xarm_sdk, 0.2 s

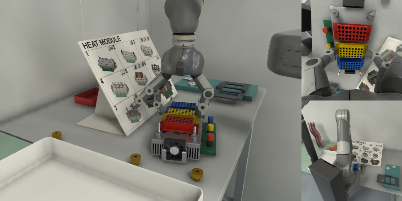R 358 191 88, 0 0 -100, 83 56 0, 87, tips 0 -56 176, 30 125 157, 0 54 178, -30 125 157. Base. Camera -67 699 361, 69 -64 -35, -68 -73 0
arm.set_servo_cartesian([358.3, 191.3, 88.0, -179.8, -0.1, 124.1])
arm.set_gripper_position(483)
arm.move_thumb(0.0, -56.2, 176.2)
arm.move_index(30.3, 125.1, 156.5)
arm.move_middle(0.0, 53.6, 178.1)
arm.move_ring(-30.3, 124.6, 156.8)
base.move(0.0, 0.0, 0.0)

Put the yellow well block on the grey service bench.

arm.set_servo_cartesian([357.6, 190.8, 86.1, -179.9, -0.1, 124.1])
arm.set_gripper_position(488)
arm.move_thumb(0.0, -56.6, 176.1)
arm.move_index(30.3, 125.3, 156.9)
arm.move_middle(0.0, 54.6, 178.2)
arm.move_ring(-30.3, 124.9, 156.7)
base.move(0.0, 0.1, 0.0)
